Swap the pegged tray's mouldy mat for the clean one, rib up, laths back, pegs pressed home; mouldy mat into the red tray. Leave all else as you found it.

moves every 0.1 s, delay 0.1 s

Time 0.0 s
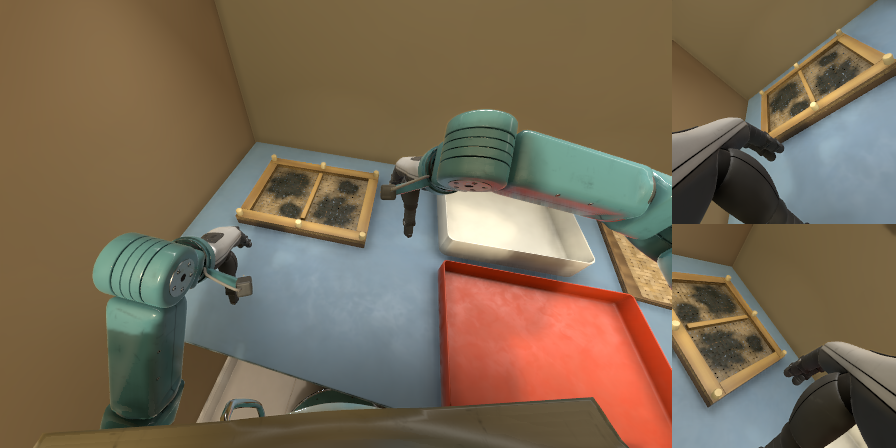C552 R529588328500600500495500600096t515488623i521606624m504606625e601555291 L451607306500600500505500400096t515512623i521394624m504394625e430611237 E497552

hold
E490502
E466508
E438515
E420519
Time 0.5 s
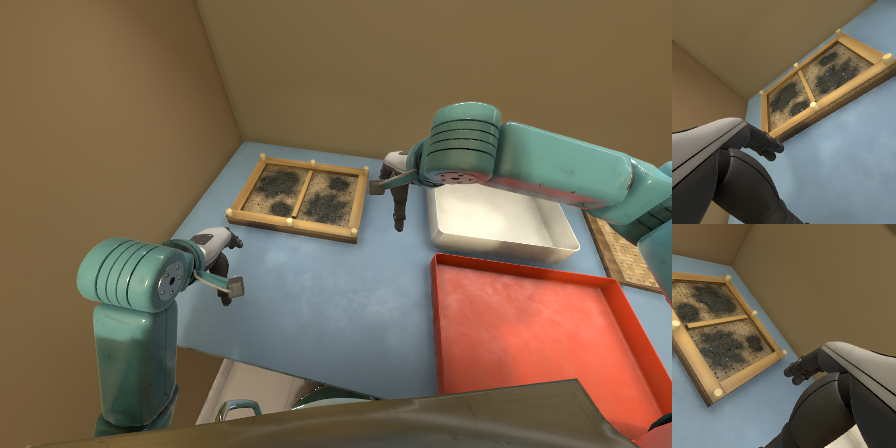C554 R512587333500600500479500598096t515488623i521606624m504606625e590554307 L439606298500600500521500402096t515512623i521394624m504394625e429610227 E488554

E423519
E447513
hold
hold
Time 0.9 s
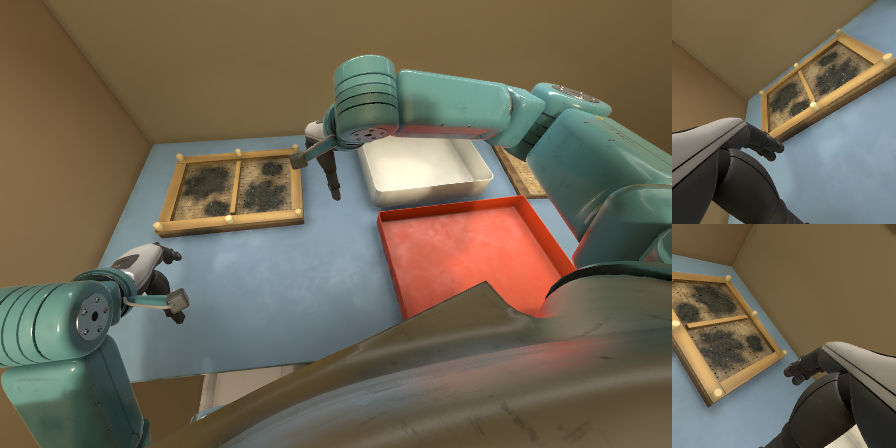C557 R489586334500600500458500591096t515488623i521606624m504606625e570553327 L426605284500600500542500409096t515512623i521394624m504394625e432609213 E475557

hold
hold
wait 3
Li499500500m500505500
Li497500500m500529496
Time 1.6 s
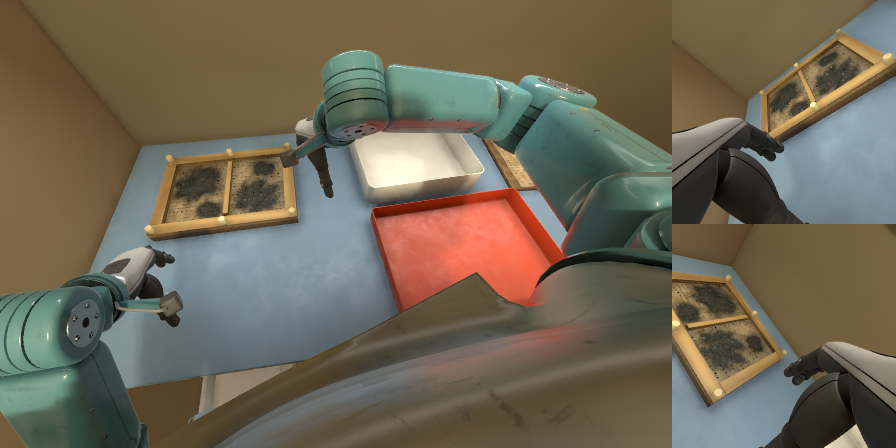C557 R488586334500600500457500590096t515488623i521606624m504606625e569553328 L425605283500600500543500410096t515512623i521394624m504398625e432609212 E474557

Li496500500m501553477
Li495500500m502552460
Lm501530456
Lm501510472
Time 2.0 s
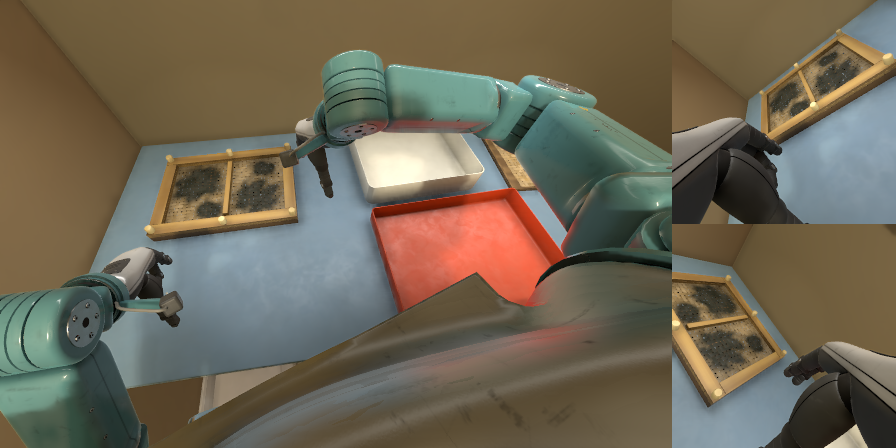C557 R488586334500600500457500590096t515488623i521606624m504606625e569553328 L425605283500600500543500410072t515512623i516395624m506454587e432609212 E474557

Lm501501489
Lm500501497
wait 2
Ri499500500m500492500 Lm500500499
Ri497500500m500470494
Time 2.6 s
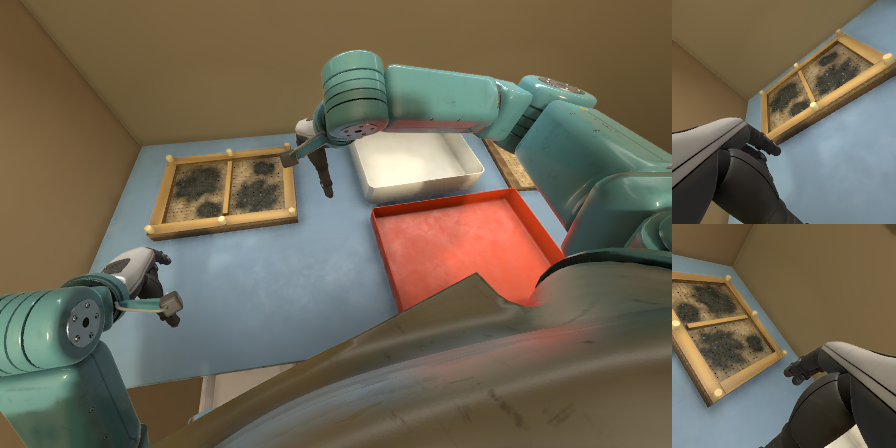C557 R488586334500600500457500590096t515488623i521606624m504606625e569553328 L425605283500600500543500410072t515512623i515395624m506457575e432609212 E474557

Ri495500500m501447474
Ri495500500m502450454
Rm502471458
Rm501491476
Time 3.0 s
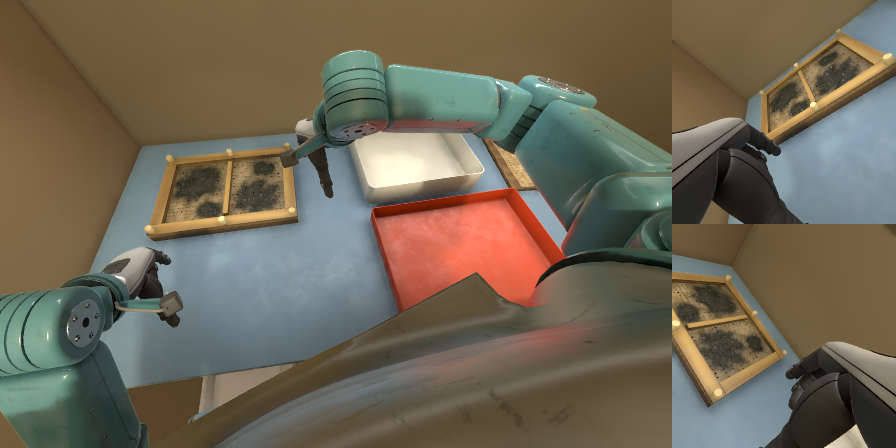C557 R488586334500600500457500590072t515488623i516605624m506545583e569553328 L425605283500600500543500410072t515512623i515395624m506456574e432609212 E474557

hold
Rm500500497
Rm500500499
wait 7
R497504502t500505502i500490502 L501501506500502500500t500495502i500510502e491498503
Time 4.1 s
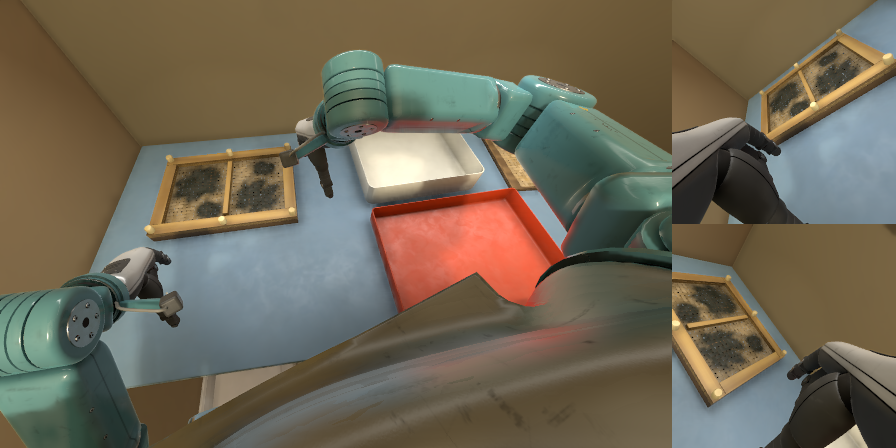C557 R488586334500600500457500590072t515488623i515605624m506544575e569553328 L425605283500600500543500410072t515512623i515395624m506456574e432609212 E474557

R493509504t500510502i500484501 L503502514500505500500t500490502i500516501e481496507
R487517507500499500500t500511501i500485497 L505503527500510500500t500489501i500516497e474492514
R482525510500498500500t500511499i500488490 L507505537500515500500t500489499i500512490e474490521
R477532512500498500500t500509496i501489483 L508506544500518500500t500491496i501511483e473487526
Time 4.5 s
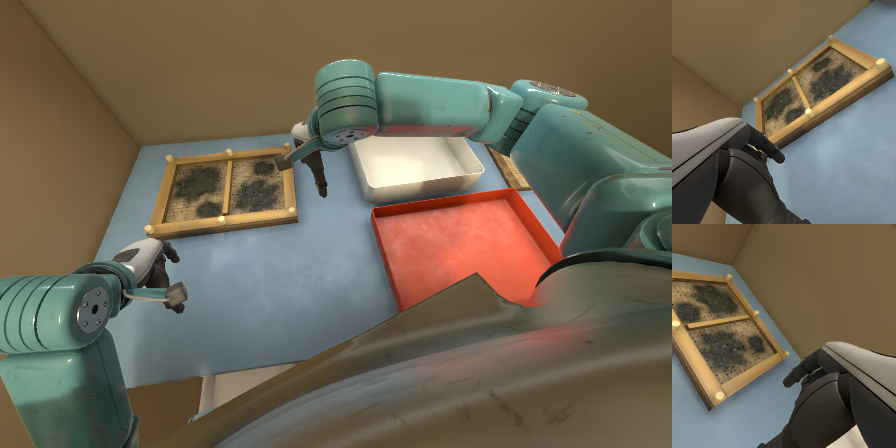C557 R484591337500600500456500590052t515498625i515588623m506544575e566557327 L427606291500600500534500406052t515502625i515413623m506456574e422606218 E474557

R474535514500498500500t500510490i501490487 L509506548500519499500t500490490i501510487e480486530
R473537515500498500500t500512484i501491493 L509506549501519499500t500488484i501509493
R473537515501498501500t500510486i500497498 L510506549501519499500t500490486i500503498e489484532
R475533513501498501500t501510491i501496499 L510506549501519500500t501490491i501503499e486480533
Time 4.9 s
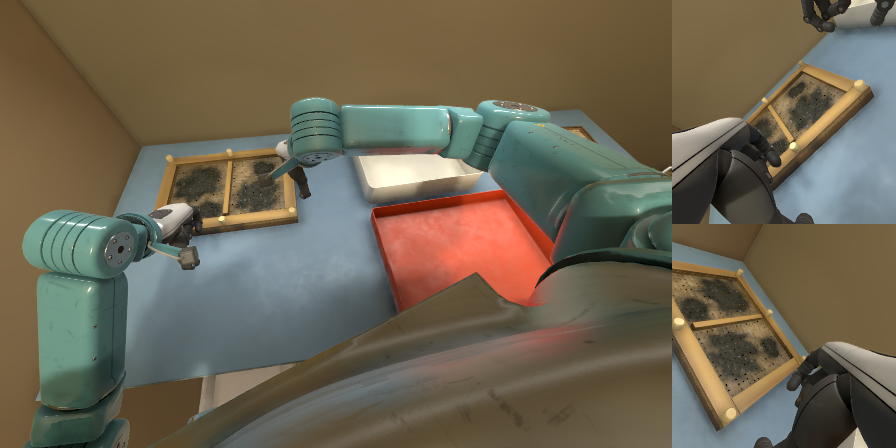C557 R471608343501600500453501588029t516515610i516574608m506544575e557563326 L431609314500600499503499400029t516485610i516426608m506456574e416599232 E474557

R479528511t500503501i501494498m500500499 L509506550501519500500t500497501i501506498m500500499e485476534
R485520508500499501500t500500499i500498500m500500499 L510506550501520499500t500500499i500502500m501500500e488473535
R491513505500499501500t500503499m500499500 L510505549501519499500t500497499m500500501e490469536
Rt501507497i501495499m500500499 L509505546502518500500t501493497i501505499m500500499e499470535
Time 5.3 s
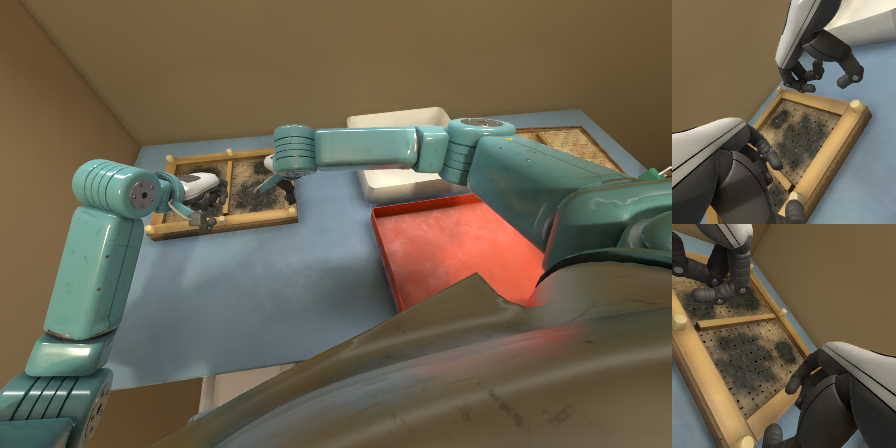C557 R465617347500600500451500587024t516518608i517571607m506544574e551567325 L435611332500600499479499402024t516482608i517430607m506456574e411587247 E474557

Rt500501499i500501500m500500501 L507505542502516500500t500499499i500499500m499500500e509474533
R500500500t500502499i500499499m500501500 L507504531501513499500t500498499i500501499
Rt500499500i499504501m500500501 L505502520501508499500t500501500i499496501m500500501
L502501510501504500500
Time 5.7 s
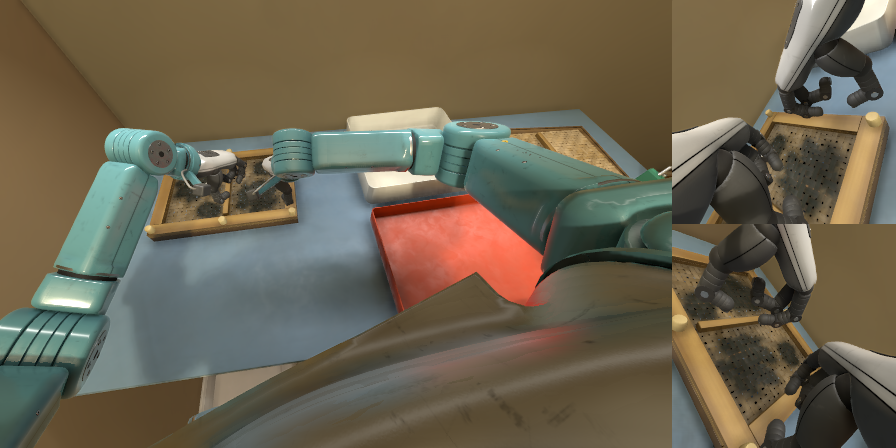C557 R464618347500600500451500587019t516523606i517570607m506544574e550567324 L437614348500600499459499409019t516477606i517430607m506456574e414578258 E474557

hold
hold
hold
L500500500 B500500504
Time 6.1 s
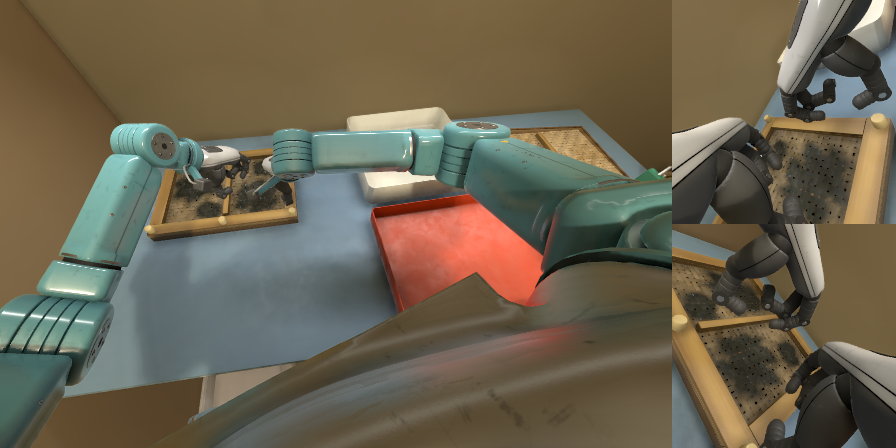C557 R464618347500600500451500587021t517522606i517572608m506544575e550567325 L438614349500600500457500410021t517478606i517428608m506456574e415578259 E474557

B502499517
B504498534
B505498548
B506497558
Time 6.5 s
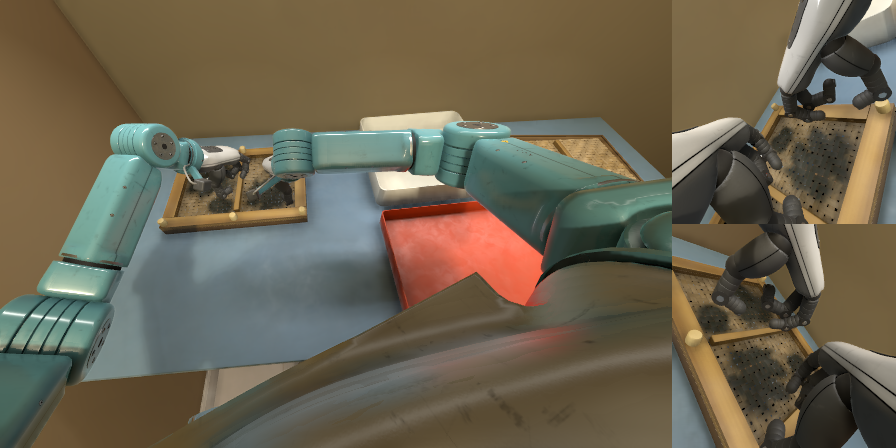C557 R464618347500600500451500587021t517522606i517572608m506544575e553567323 L438614349500600500457500410021t517478606i517428608m506456574e416578261 E474557

B507497564
B507497564
B506497557
B505498545
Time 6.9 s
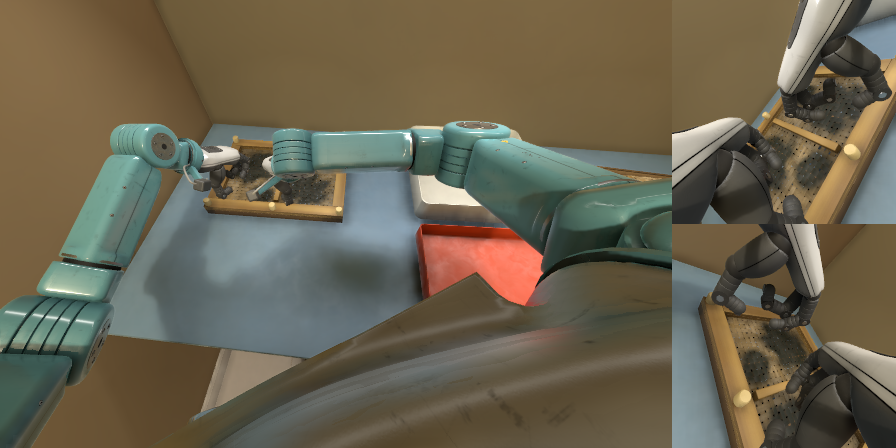C557 R464618347500600500451500587021t517522606i517572608m506544575e551567324 L438614349500600500457500410021t517478606i517428608m506456574e415578259 E474557

B503499530
B501499513
hold
hold
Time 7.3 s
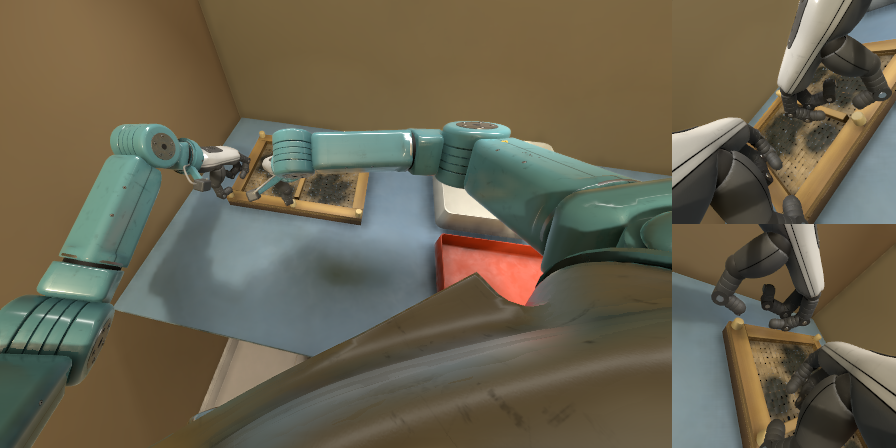C557 R464618347500600500451500587021t517522606i517572608m506544575e550567325 L438614349500600500457500410021t517478606i517428608m506456574e414578259 E474557

hold
hold
L500500500
hold
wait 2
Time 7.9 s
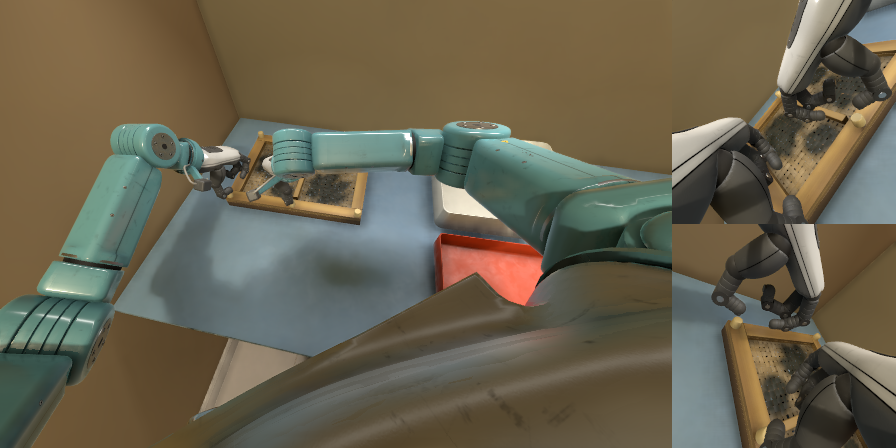C557 R464618347500600500451500587021t517522606i517572608m506544575e550567325 L438614349500600500457500410021t517478606i517428608m506456574e415578259 E474557

R497502502 L497502501
R492505505 L493506503
R484509510 L487511507
R478513515 L482515510
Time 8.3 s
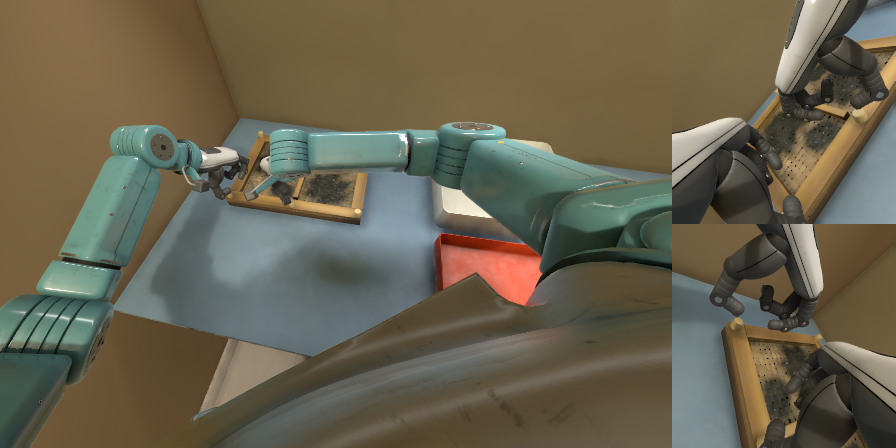C557 R461620349500600500451500587021t517522606i517572608m506544575e547568324 L435616351500600500457500410021t517478606i517428608m506456574e415577260 E474557

R476515517 L480517511
R477515516 L481517511
R485513510 L486512508
R494511504 L491507505
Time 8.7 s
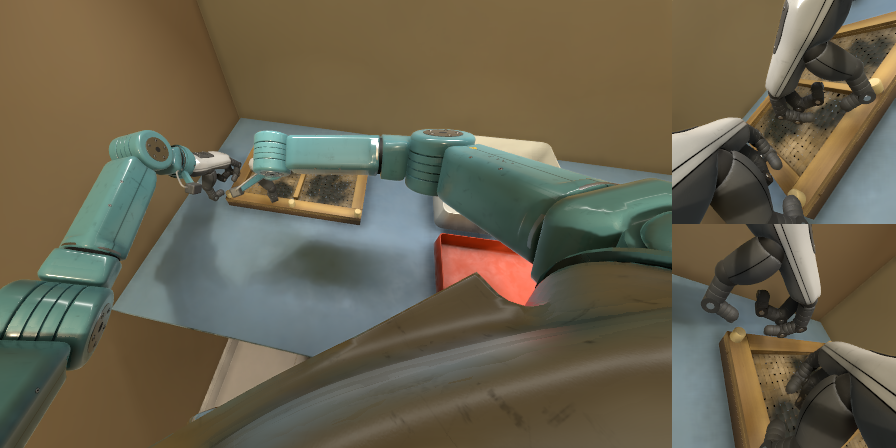C557 R452626356500600499451501587021t517522606i517572608m506544575e536569322 L427623355500600500457500410021t517478606i517428608m506456574e416573263 E474557

L496503502
hold
R500500500
hold
L499501500t500498500i500503500
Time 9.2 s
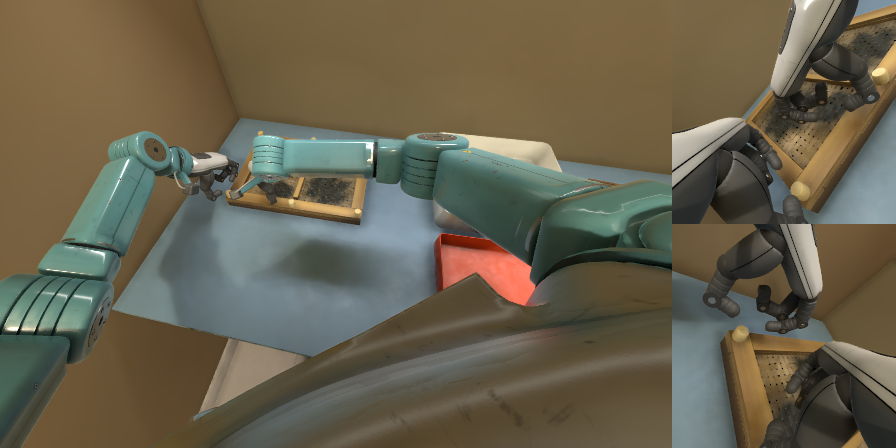C557 R452628356500600500451500587021t517522606i517572608m506544575e536570321 L426624356500600500457500410021t517478606i517428608m506456574e417573264 E474557

R500503500 L499504500t501495500i501505500
R500506500 L500507501
R500509500 L500511501i500505500
R500511501501500499500 L500514501i500505500
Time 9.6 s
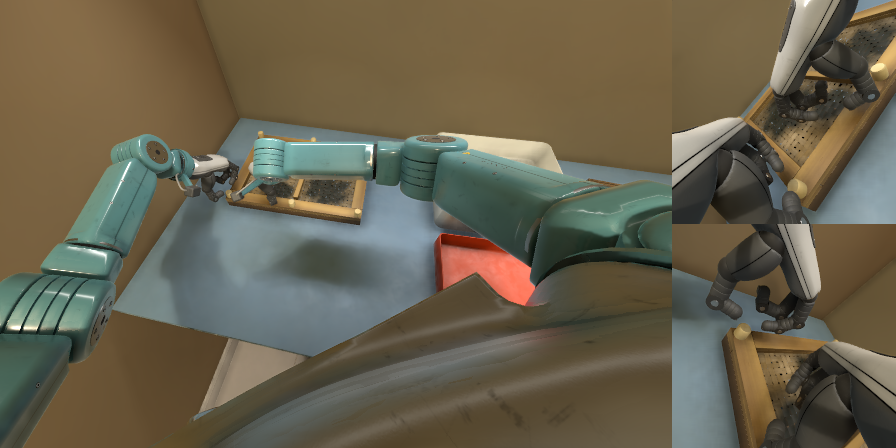C557 R452631356500600500451500587021t517522606i517572608m506544575e536571321 L426627356500600500457500410013t518473606i517434608m506456574e418573264 E474557

R501510500 L500513500t500499500i501505500
R501508499 L500510500t500498500i501505500
Lt500497500i501505500
R502506500 Lt500496500i500505500
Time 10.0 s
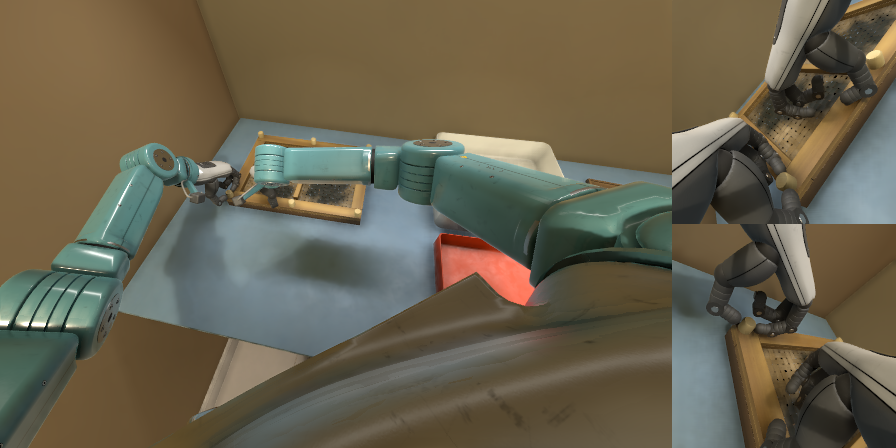C557 R452632356500600501451500587020t516523605i517572608m506544575e535572320 L426631356500600500457500410008t517470606i518439608m506456574e419573265 E474557

Rt501499502 Lt500496500i499500500
R501506501500500500500 Lt500496500
Rt501498503 Lt501498499i501504498
Lt501491495i502513494m500500497
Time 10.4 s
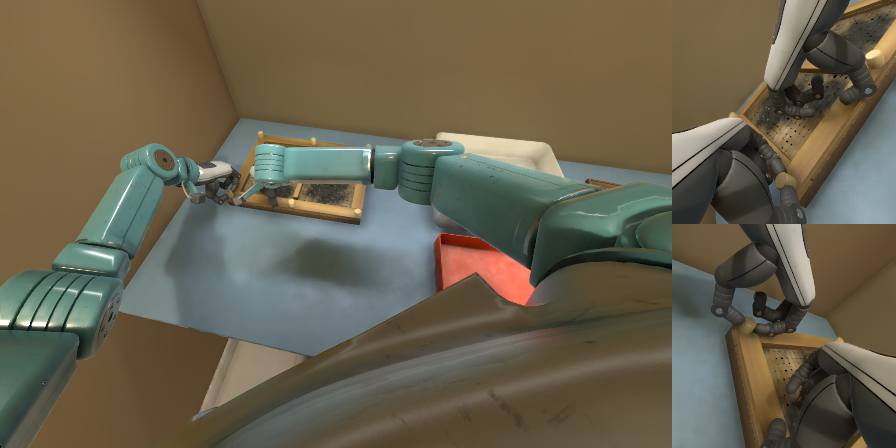C557 R452632356500600500451500587020t516523605i517572608m506544575e535572320 L426631356500600500457500410005t517468606i518439608m506456574e419573265 E474557

Lt502485491i504519489
R502506500t501498503 L499501500499500500500t502482490i504520487m500500497
L499501500t502481489i504520487m500500497
Lm500500497
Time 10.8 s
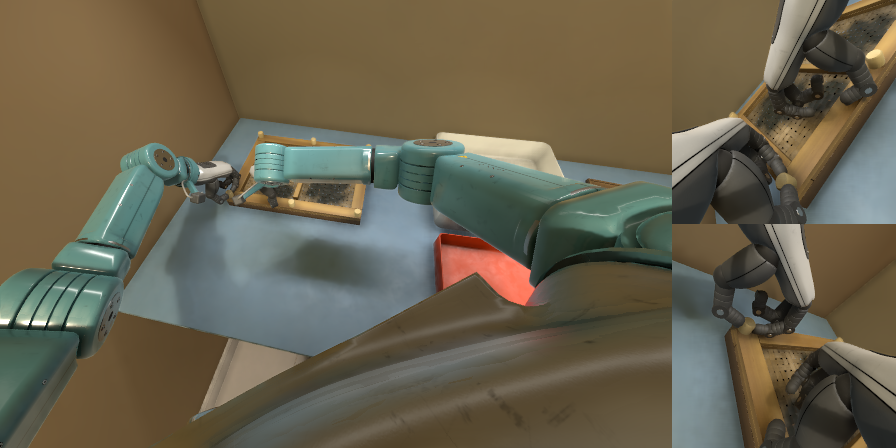C557 R452632356500600500451500587021t517522606i517572608m506544575e535572320 L426630356500600500457500410004t518467606i519440608m506456571e419572266 E474557

Lm500500497
L500501500i504521486m500500497
L500499501
L500496501m500500497
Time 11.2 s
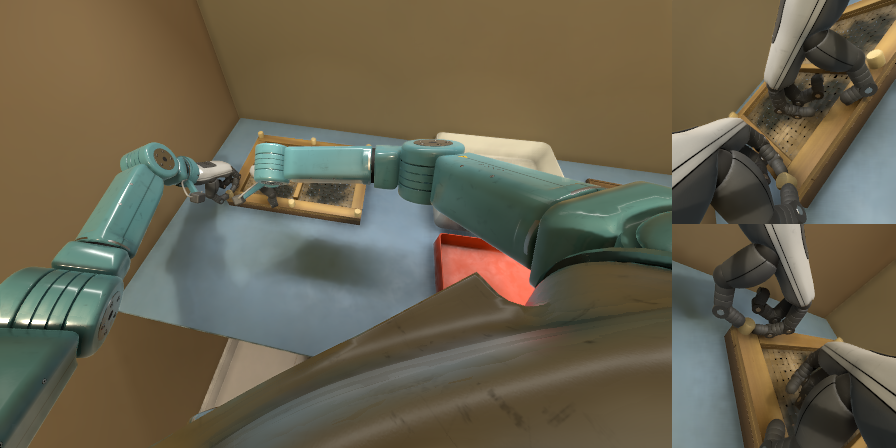C557 R452632356500600500451500587021t517522606i517572608m506544575e535572320 L426630356500600500457500410004t518467606i518440609m506456567e419572266 E474557

Rt500497503 L500495501
L500494501m500500497
L500493502
L500493502
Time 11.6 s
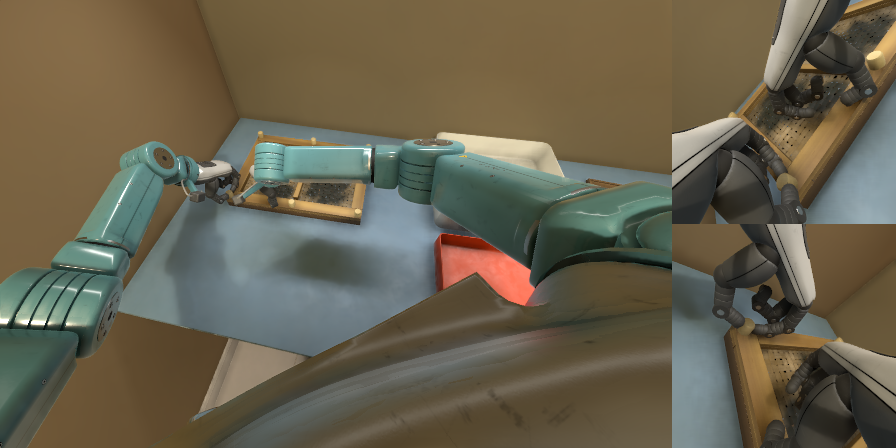C557 R452632356500600500451500587021t517521606i517572608m506544575e535571320 L426630356500600499457499410003t519467607i518441609m506456564e419572265 E474557

L500492502t501481488m500499499
hold
Rt501499503 L500492502
hold
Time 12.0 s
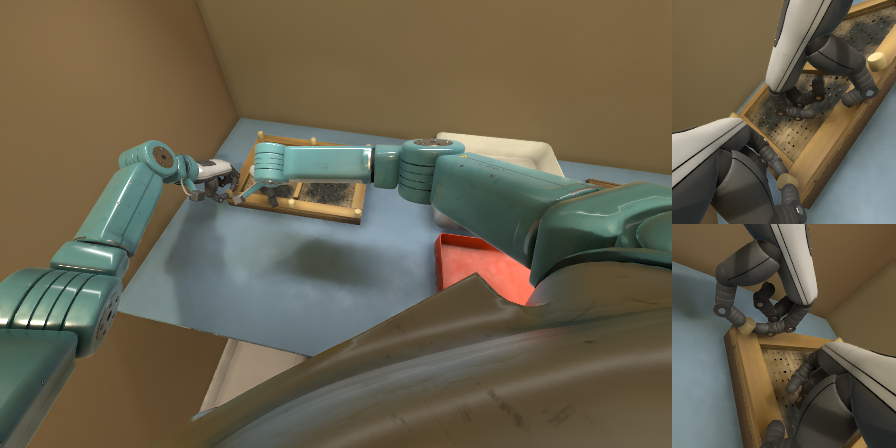C557 R452632356500600500451500587021t517522607i517572608m506544575e535571320 L426629356500600499457499410004t519467607i518441610m506455563e419572265 E474557

L500493501
L500493500
L500489500
L500489501
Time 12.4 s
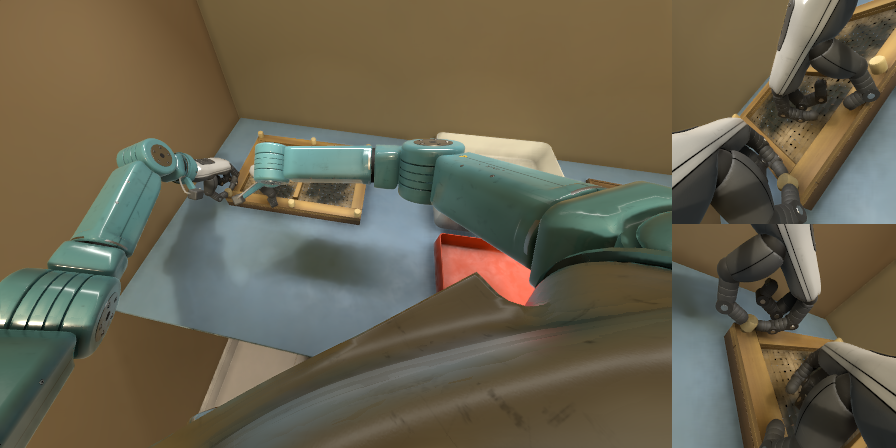C557 R452632356500600500451500587020t517523607i517572608m506544575e535571320 L426625357500600500457500410004t519467607i518441610m506455563e418572265 E474557

Rt500497502 L500496500
L500501499
L499500499
L499500498
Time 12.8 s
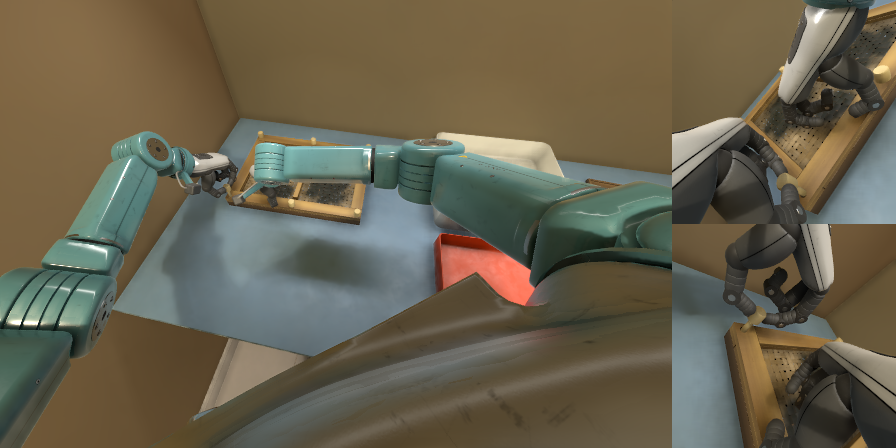C557 R452632356500600500451500587020t517522607i517572608m506544575e535571320 L426624356500600500457500410004t519467607i518441610m506455563e418571265 E474557

hold
hold
Rt500496502
hold
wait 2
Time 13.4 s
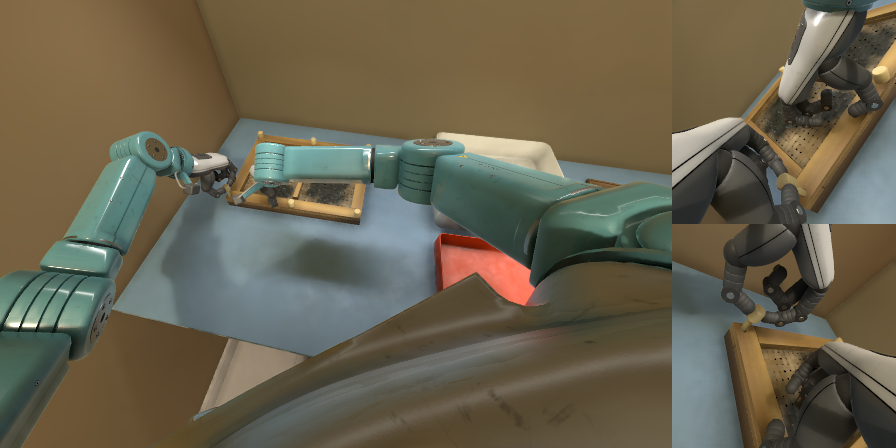C557 R452632356500600500451500587021t517522606i517572608m506544575e535572320 L426624356500600500457500410004t519467607i518441610m506455563e417572265 E474557

L500502500t500481489i505521484
hold
hold
hold
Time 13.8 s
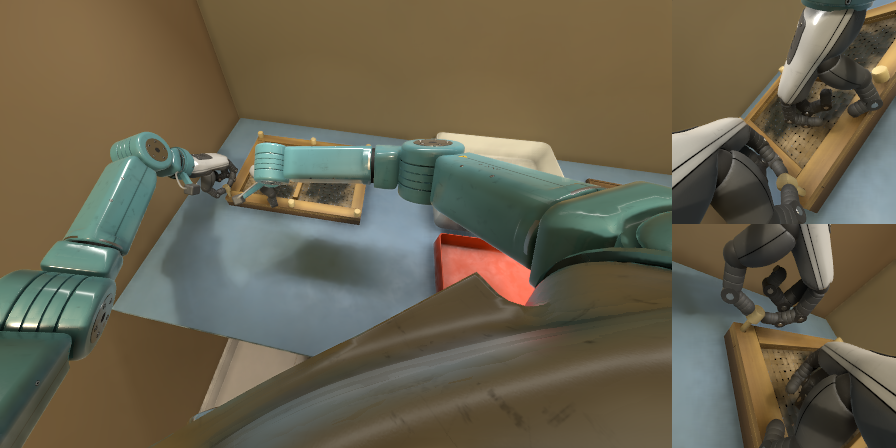C557 R451632356500600500451500587021t517522606i517572608m506544575e535571320 L426625356500600500457500410004t518467607i518441610m506455563e417572265 E474557

R502501499t499496502 L499507500t500490495i502512493
R503494499e505495504 L499507500t501500500i500501500
R510484498 Lt500501500i500499500
R519476495500501500500t500501499 Lt500502500i500498500
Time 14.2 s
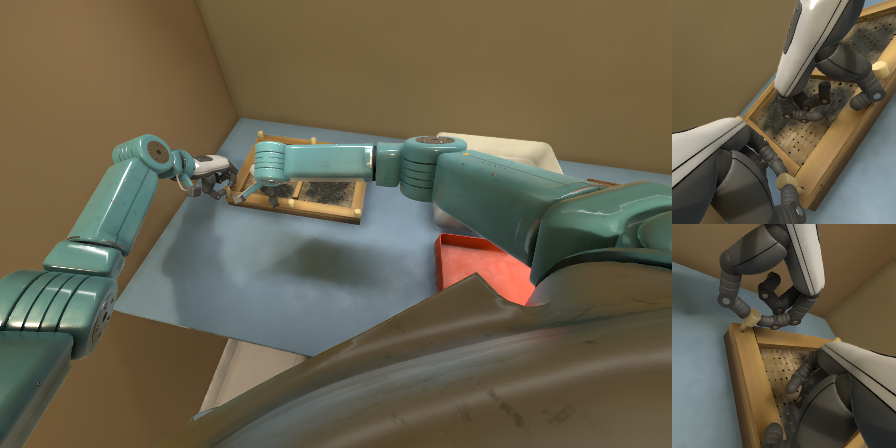C557 R454629355501600500451500587024t516518608i517572608m506544575e538570322 L426626356500600499457499410005t519468607i518440610m506455563e418572265 E474557

R532482492500503500500t500503498 Lt500503500i500498499
R544493489500504500500 Lt500503501i500497500
R550500487500504500500 L501494500t499508500i499491499m500501504
R551501487500504500500e548498498 L503488500t499509500i499489499m500501506
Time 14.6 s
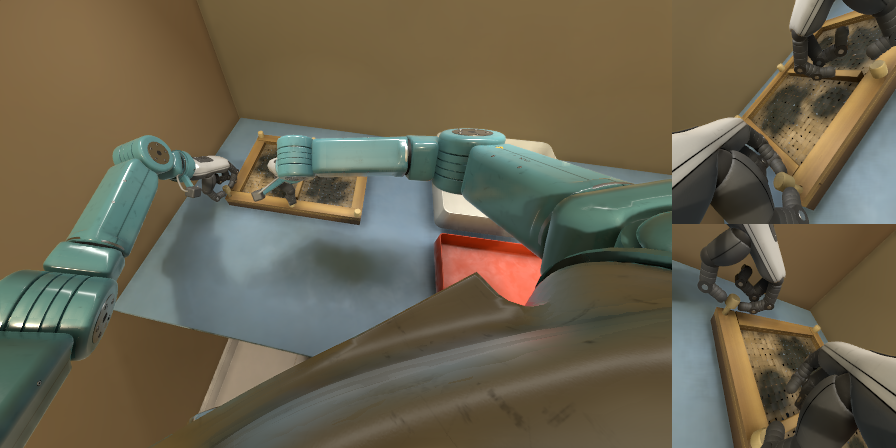C557 R470624351500600501455499589022t516521606i517572608m506544575e555570323 L426625356500600499457499410012t518473607i518435609m506456564e417572264 E474557

R551500487499505500500e547495496 L515487499500501500500t499506500i499492498m500500506
R551500487499505500500e546494493 L531490498500503500500t499502499m500500506
R551501487500504499500 L544494497500504500500m500500506
R550501487500504499500 L550497496500504500500
